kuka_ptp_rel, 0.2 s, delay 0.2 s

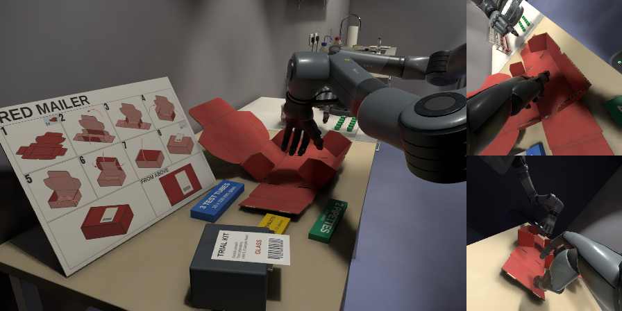R joints 31 53 -12 67 121 -94 -85, 557 -312 93, 0 49 -87, 1 87 49, 22, tips 17 20 124, 26 73 125, 6 44 75, -13 40 66. L joints 48 47 -52 110 65 -73 -23, 554 77 88, 16 28 -95, -14 96 26, 0, tips 67 -95 79, 27 -81 105, 6 -85 111, -16 -78 106. Torso joints 688. Base. Camera 354 867 404, 39 -85 -36, -91 -41 -1

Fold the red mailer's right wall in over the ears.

R: PTP_REL {A1 -0.01, A2 -1.91, A3 -0.26, A4 -2.69, A5 -0.80, A6 0.04, A7 -2.40}
R: GRIP(11.2)
R: SET_thumb({thumb_x -0.1, thumb_y -6.6, thumb_z 2.5})
R: SET_index({index_x 0.9, index_y 6.8, index_z 3.1})
R: SET_middle({middle_x 0.0, middle_y 0.6, middle_z 1.1})
R: SET_ring({ring_x 0.0, ring_y 0.3, ring_z 2.0})
L: PTP_REL {A1 0.16, A2 0.04, A3 0.17, A4 0.23, A5 0.15, A6 -0.30, A7 0.20}
